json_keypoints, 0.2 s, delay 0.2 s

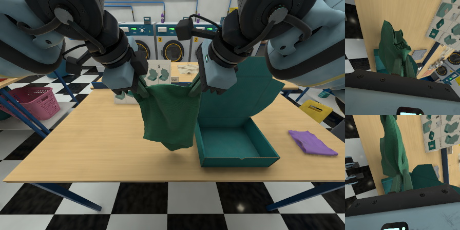R 479 -58 346, 41 30 -86, 90 1 43, 7. L 481 80 343, 42 -22 -88, 90 0 43, 7. Base. Head 0 42. Camera 191 1 513, 74 0 -67, 0 -100 0
{"right": {"points": [429.8, -94.2, 449.6, 466.9, -58.4, 340.4, 490.9, -58.2, 351.8]}, "left": {"points": [430.8, 106.0, 448.3, 493.1, 79.6, 348.3, 469.0, 79.7, 336.8]}, "base": [0.0, 0.0, 0.000], "head": [-0.001, 0.734]}

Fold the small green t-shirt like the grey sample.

{"right": {"points": [429.7, -94.8, 449.7, 466.8, -59.0, 340.6, 490.6, -58.8, 351.9]}, "left": {"points": [430.7, 105.4, 448.6, 491.7, 79.0, 348.0, 470.0, 79.1, 337.6]}, "base": [-5.9, 65.5, 0.000]}
